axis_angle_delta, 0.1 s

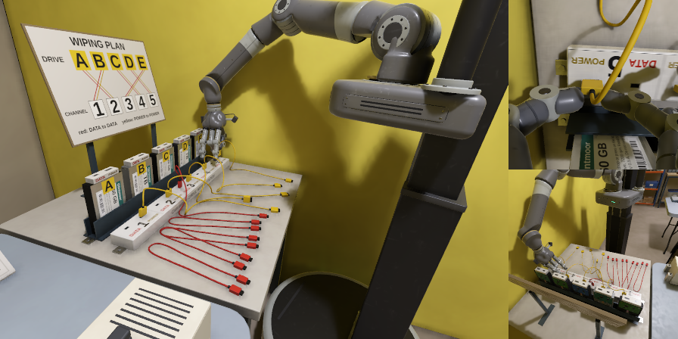R 693 -36 81, -12 -3 -99, -34 94 1, 16, tips 0 -21 159, 30 95 177, 0 17 161, -30 95 177. Base. Camera -54 755 454, 52 -76 -39, -80 -59 8

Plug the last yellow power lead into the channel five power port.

position: 0.3 -0.1 0.0; rotation: -0.67 -0.72 0.20 0.9; gripper: 0.1; thumb: 0.0 1.2 -0.7; index: 0.0 0.0 0.0; middle: 0.0 -1.9 -1.1; ring: 0.0 0.0 0.0
base: 0.0 0.0 0.0
